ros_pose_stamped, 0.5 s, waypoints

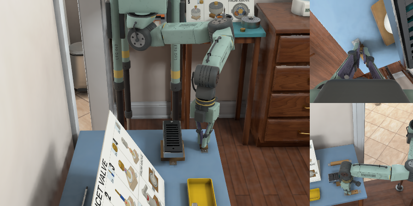R 737 243 853, 0 0 -100, -46 -89 0, 8. Base. Camera 1890 156 1674, -86 -6 -51, -6 100 -1
pose: {position: {x: 0.7366, y: 0.2432, z: 0.8533}, orientation: {x: 0.971, y: -0.237, z: -0.001, w: 0.001}}
gripper: {position: 0.0076}
base: {forward: 0.0000, left: 0.0000, turn_left: 0.000}

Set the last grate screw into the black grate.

pose: {position: {x: 0.7403, y: 0.2394, z: 0.9287}, orientation: {x: 1.000, y: 0.031, z: 0.001, w: -0.001}}
gripper: {position: 0.0000}
base: {forward: -0.0001, left: -0.0001, turn_left: 0.000}
